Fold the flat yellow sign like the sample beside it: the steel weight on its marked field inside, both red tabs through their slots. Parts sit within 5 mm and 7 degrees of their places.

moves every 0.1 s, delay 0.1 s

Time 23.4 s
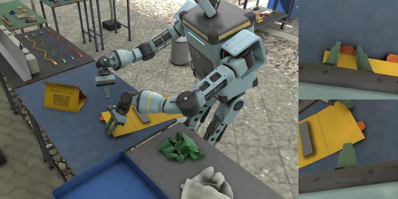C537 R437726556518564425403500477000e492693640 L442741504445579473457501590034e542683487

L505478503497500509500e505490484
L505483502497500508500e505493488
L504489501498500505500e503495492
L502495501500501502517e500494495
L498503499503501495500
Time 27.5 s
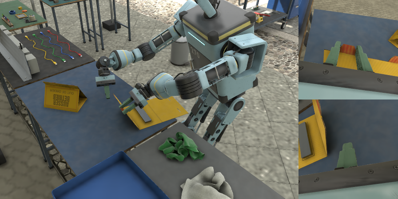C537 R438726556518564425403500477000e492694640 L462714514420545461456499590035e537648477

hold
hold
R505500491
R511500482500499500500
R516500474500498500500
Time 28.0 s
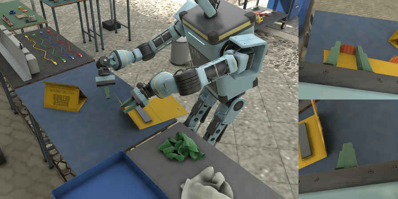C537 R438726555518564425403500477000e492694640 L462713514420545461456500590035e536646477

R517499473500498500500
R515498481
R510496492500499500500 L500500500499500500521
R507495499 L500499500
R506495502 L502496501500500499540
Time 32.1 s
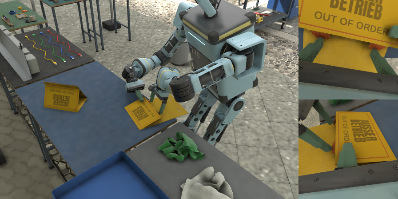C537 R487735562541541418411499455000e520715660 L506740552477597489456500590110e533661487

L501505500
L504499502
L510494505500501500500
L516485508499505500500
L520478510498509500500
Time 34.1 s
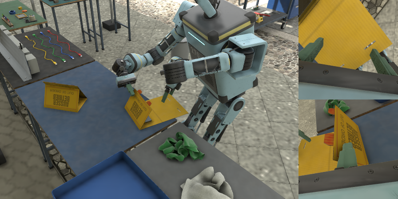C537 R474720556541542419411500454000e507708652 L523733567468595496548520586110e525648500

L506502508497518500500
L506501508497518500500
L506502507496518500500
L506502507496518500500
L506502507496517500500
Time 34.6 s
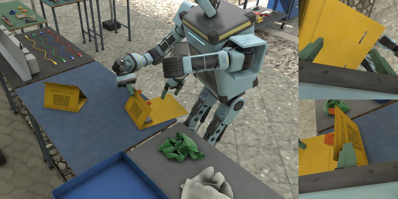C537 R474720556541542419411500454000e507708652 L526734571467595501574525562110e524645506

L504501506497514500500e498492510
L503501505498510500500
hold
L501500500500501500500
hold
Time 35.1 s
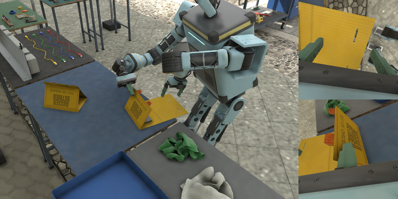C537 R474720556541542419411500454000e507708652 L529735574468595503586528543110e523642510

L500500500
L499502500
L499508500
L498516500
R499500499 L496523500
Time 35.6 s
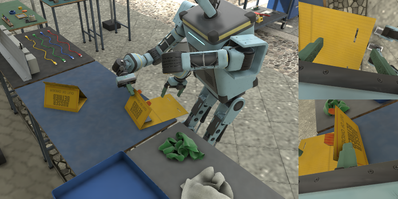C537 R474720556541542419411500454000e507708652 L528736574468595503586528543110e523643510

L494526499
R498499499 L493518498e500509501
L492505496
R499499499 L493491497500501501500
L495481498500501502500
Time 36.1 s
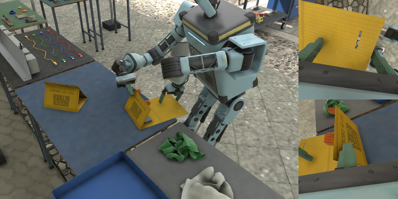C537 R473720556541542419411500454000e507708652 L525745573468595503586528543110e523649511

L495473497500500504500
R500501500 L493466496501500505500e502473492
L491463496501501506500e503469491
L489463495501502507500e505471489
L487465493502502508500e507473485
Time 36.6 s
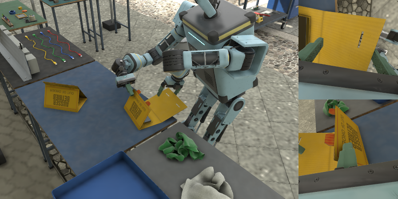C537 R473720555541542419411500454000e507708652 L522730571461592505584534542110e524637507

L484466492502502509500e509474483
L482467491502503509500e511476482
R500500500 L480469490502503509500e512477480
L479473489502503508500e513481480
L476475489502502507500e514481480
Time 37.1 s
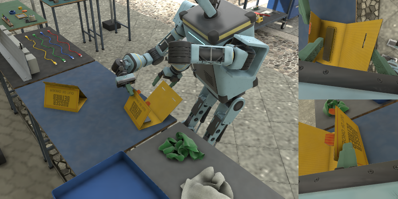C537 R473720555541542419411500454000e507708652 L513712567447584511580545539110e529623497

L474480488502502504500
L473484487501501502500
L473488486501501501500
L472490487501501501500e510493488
L472494486501500501500e508494490
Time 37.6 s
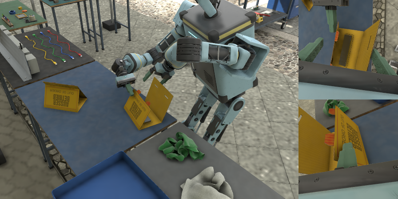C537 R473720556541542419411500454000e507708652 L500702561442580514578550538110e537615486

L472497486501500501500e506497492
L471499486501501501500e505501491
L472501486501501501500e503503494
L477503488e501504496
L482504491501500500500e500503498
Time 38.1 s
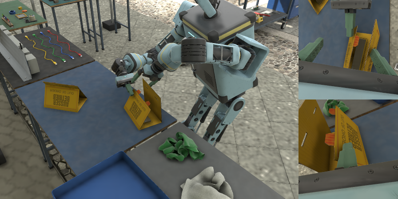C537 R473720556541542419411500454000e507708652 L485699553441579517578550538110e540614482

L490502495
hold
hold
hold
L498501499
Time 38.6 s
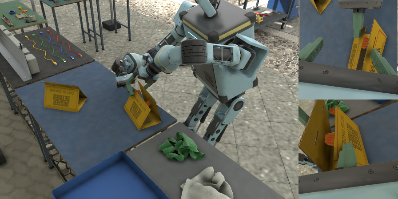C537 R473720556541542419411500454000e507708652 L479700550441579518578550539110e540615481

R499500500 L495502498
R499499499 L494503497
L493503497
L493502497
L493502497
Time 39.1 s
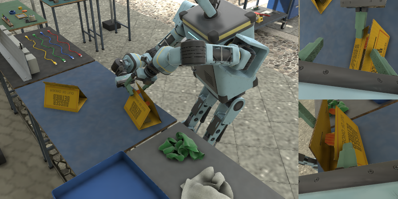C537 R473720555541542419411500454000e506708651 L476702548441579518578550539110e539616481

L494503497
R499500500 L494503497
L495502498
L496502498
L497501499
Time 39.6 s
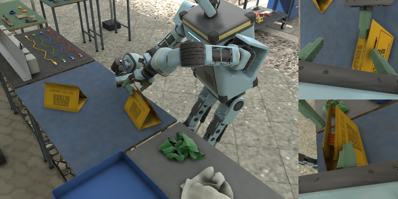C537 R473720555541542419411500454000e506708651 L473703547441579518578549539110e539617481

hold
hold
L499501499
L497502498
L495503498
L495503497
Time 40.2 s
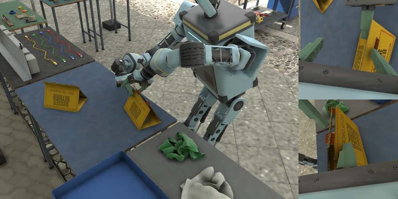C537 R473720555541542419411500454000e506708651 L471704546441579518578550539110e539618481

L495503497e499499502
L495503497
L496502499
L497501499
L500499500
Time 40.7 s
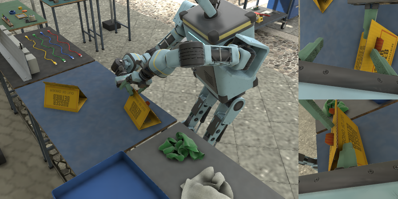C537 R473720555541542419411500454000e506708651 L470705545441579518578549538110e538618482

L503498502
L505497503
L506496503
hold
hold
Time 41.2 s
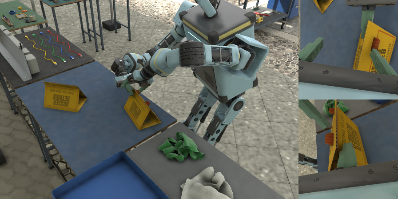C537 R473720555541542419411500454000e506708651 L472703546441579518578550538110e539617482

hold
R497499500 L502498501
R493498502 L506495503
R487495509 L511487503
R481492518 L515478501e511480497
R478488529 L519468497e518473493
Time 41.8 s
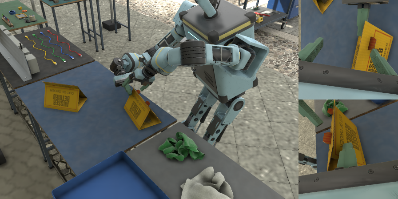C537 R470719557541542419411500454000e505706651 L474701547441579518578550539110e540615481

R479484538e495494509 L523464492e525470489
R482478541e494490520 L527466485e532472484
R487475540 L531471479500500500500e537479477
R489470539 L532476475e539493469
R492471535500500500540 L530480475e538505466
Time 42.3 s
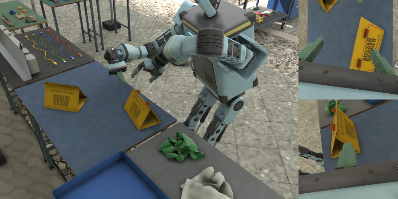C537 R459709577541542419411500455000e501700661 L487683541441578518578550539110e555601473

R494478525500500500540 L523486480e530506475
R496487516500500500540 L515492487e520502487
R497493508499499500540 L506496494
R499499503500499500540
R500500500500500500540 L500501500
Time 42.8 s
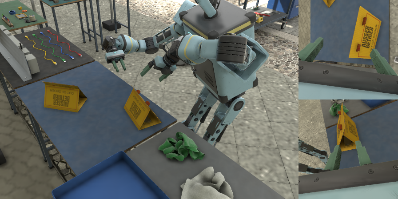C537 R456698589541542419411500454042e499696668 L498676532441578518578550539110e569602462

R500500499500500500540
R501500500500500500539
R500500500
R500501500
hold
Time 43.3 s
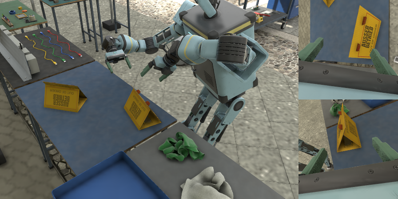C537 R456698589541542419411500454110e499696668 L498676532441579518578550539110e569602462

hold
hold
hold
hold
hold
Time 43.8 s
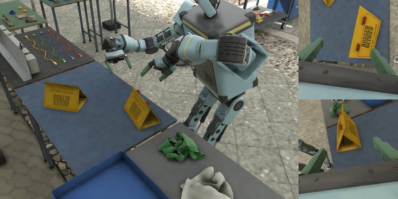C537 R456698589541542419411500454110e499696668 L498676532441579518578550539110e569602462

hold
hold
hold
hold
hold
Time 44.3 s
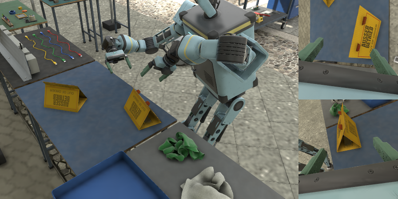C537 R456698589541542419411500454110e499696668 L498676532441579518578550539110e569602462

done
